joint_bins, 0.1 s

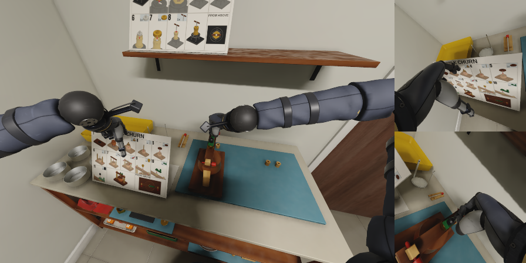R joints 124 45 -125 123 51 -54 86, 550 -146 287, 22 3 -97, 96 15 22, 0, tips 31 55 85, 17 54 126, 6 45 83, -10 41 77, -25 40 75. L joints 98 51 -83 119 64 -94 81, 521 200 316, 0 0 -100, -96 -26 0, 96, tips 15 13 123, 24 -106 124, 6 -106 125, -10 -40 66, -21 -39 59. Torso joints 706. Base. Camera 135 -13 649, 77 -12 -63, -15 -99 0

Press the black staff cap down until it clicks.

128 128 128 128 128 128 128 0 128 129 128 127 127 128 128 127 125 128 128 128 129 128 127 128 128 128 128 128 128 128 255 128 128 128 128 128 128 128 128 128 128 128 128 128 128 128 128 128 128 128
